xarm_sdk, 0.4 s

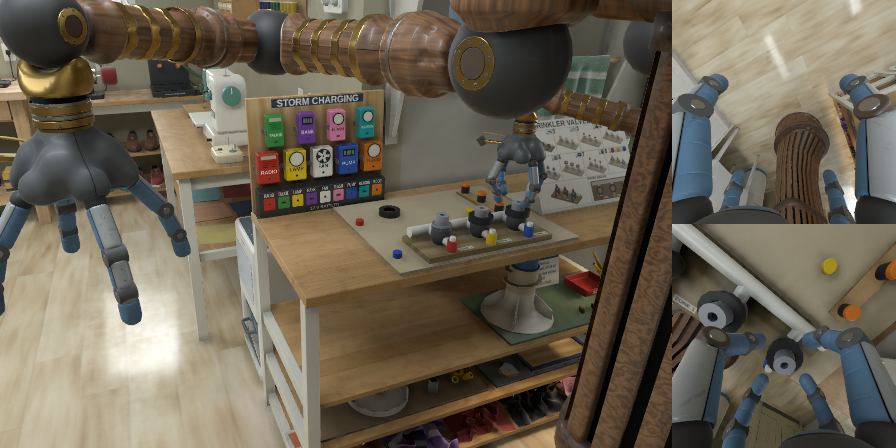R 447 -498 126, 0 0 -100, -43 -90 0, 76, tips 0 -48 179, 48 0 178, 0 48 179, -48 0 179. L 375 624 327, -1 0 -100, 100 -1 -1, 195, tips 0 110 179, 110 0 179, 0 -110 179, -110 0 179. Camera -231 768 639, 68 -60 -41, -66 -75 0
right.set_servo_cartesian([447.0, -498.5, 125.7, 179.8, 0.2, -25.4])
right.set_gripper_position(331)
right.move_thumb(0.0, -47.7, 178.6)
right.move_index(48.0, 0.0, 178.4)
right.move_middle(-0.1, 48.1, 179.0)
right.move_ring(-48.2, 0.5, 179.0)
left.set_servo_cartesian([375.1, 623.6, 327.2, -179.7, 0.0, 89.3])
left.set_gripper_position(850)
left.move_thumb(0.0, 109.7, 178.9)
left.move_index(109.8, 0.0, 178.8)
left.move_middle(0.0, -109.8, 178.8)
left.move_ring(-109.8, 0.0, 178.8)

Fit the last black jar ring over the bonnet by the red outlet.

right.set_servo_cartesian([517.4, -461.9, 135.9, 180.3, 0.0, 6.4])
right.move_thumb(0.0, -47.3, 178.6)
right.move_index(48.3, 0.0, 178.4)
right.move_middle(0.6, 47.5, 178.9)
right.move_ring(-48.5, 0.5, 178.9)
left.set_servo_cartesian([376.0, 623.6, 326.9, -179.7, 0.0, 89.3])
